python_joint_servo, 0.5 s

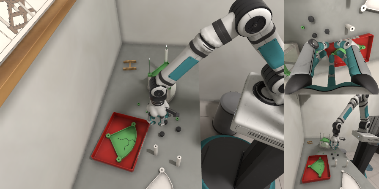R joints -31 32 111 -1 38 1, 488 253 203, 0 -1 -100, 87 50 -1, 33, tips 0 -25 147, 23 -7 147, 14 20 147, -14 20 147, -23 -7 146. Torso joints 706. Base. Camera 233 787 1110, 34 -54 -77, -88 -48 -5
arm.servo_j([-0.536, 0.557, 1.930, -0.015, 0.659, 0.025])
arm.gripper.move(0.033)
arm.move_thumb(0.000, -0.025, 0.147)
arm.move_index(0.023, -0.007, 0.147)
arm.move_middle(0.014, 0.020, 0.147)
arm.move_ring(-0.014, 0.020, 0.147)
arm.move_little(-0.023, -0.007, 0.146)
torso.move(0.706)
base.move(0.000, 0.000, 0.000)

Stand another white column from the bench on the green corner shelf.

arm.servo_j([-0.706, 0.704, 1.831, -0.003, 0.606, 0.184])
arm.gripper.move(0.032)
arm.move_thumb(0.000, -0.024, 0.147)
arm.move_middle(0.013, 0.019, 0.146)
arm.move_ring(-0.014, 0.019, 0.146)
